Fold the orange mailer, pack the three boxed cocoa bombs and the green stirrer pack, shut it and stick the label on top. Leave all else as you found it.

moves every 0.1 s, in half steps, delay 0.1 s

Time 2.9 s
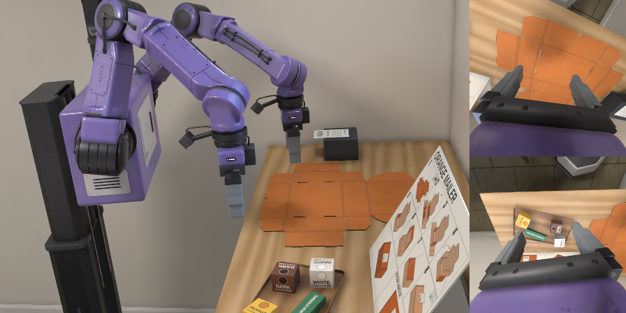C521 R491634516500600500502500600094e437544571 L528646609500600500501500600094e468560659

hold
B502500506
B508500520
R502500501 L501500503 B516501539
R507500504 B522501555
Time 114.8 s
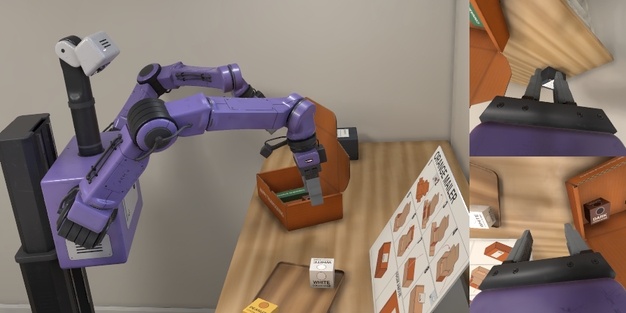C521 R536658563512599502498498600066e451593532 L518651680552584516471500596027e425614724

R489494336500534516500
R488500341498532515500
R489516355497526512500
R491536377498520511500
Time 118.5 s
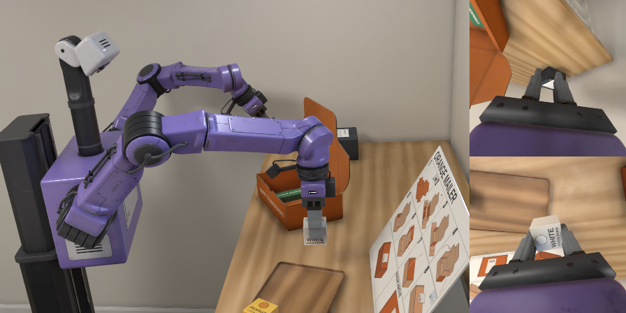C521 R532662542500600500510500599049e451595527 L518651680552584516471500596027e425614724

R483480673500464500500e514496575
R483480673502464501500
R483482673502464501500
R486488672502464501500
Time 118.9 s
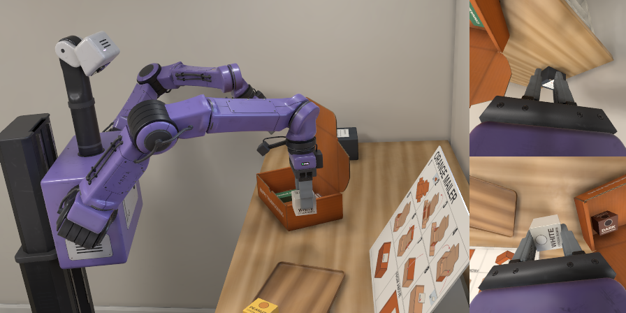C521 R529658571500600499490501599049e453595540 L518651680552584516471500596027e425614724

R486514663500470500500
R485548646500476500500
R488590600
R495618553503492499500
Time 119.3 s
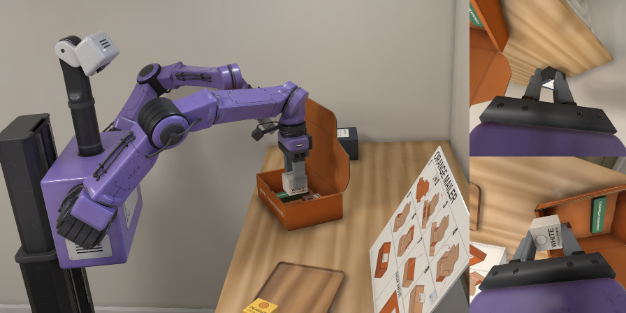C521 R527660595500600499474501597049e456598552 L518651680552584516471500596027e425614724

R501618514
R501600498e521522496
R500566496e515516495
R499536497500500500511e509510496
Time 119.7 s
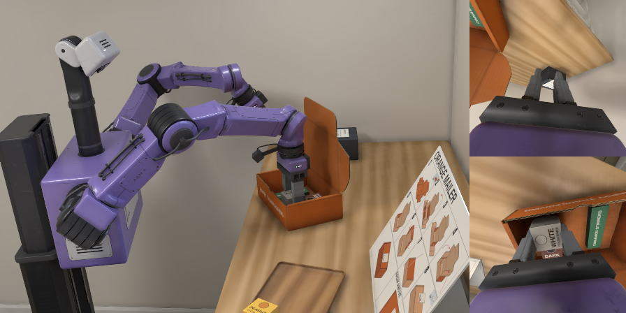C521 R526678601500600500471500596049e459603556 L518651680552584516471500596027e425614724

Re504504498
R501506498
hold
R500500500
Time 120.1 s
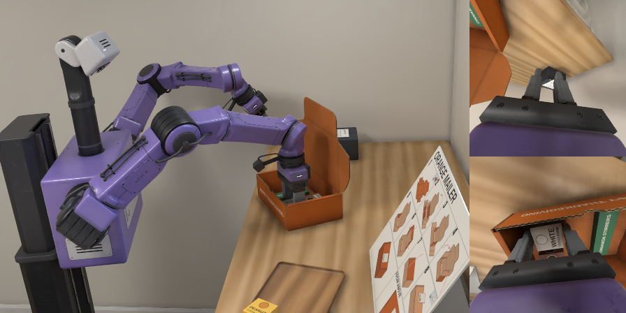C521 R526683601500600500471500596060e460604555 L518651680552584516471500596027e425614724

hold
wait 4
R498498499
hold
hold
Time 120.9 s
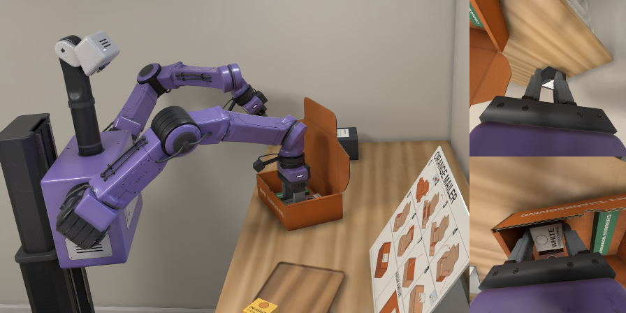C521 R526683601500600500471500596060e460604555 L518651680552584516471500596027e425614724

hold
R500456500
R499414495
R494380471501494498500
R485382438503482499503
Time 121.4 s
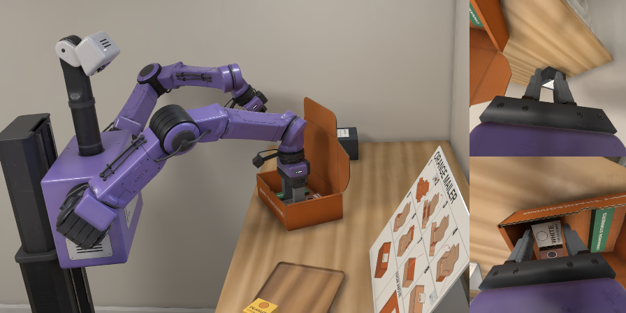C521 R526675601500600500471500596060e458601554 L518651680552584516471500596027e425614724

R476412398505456499500
R470446365510432499500e462464358
R465474345513414498500e461482332
R462486339513406498500e459506324
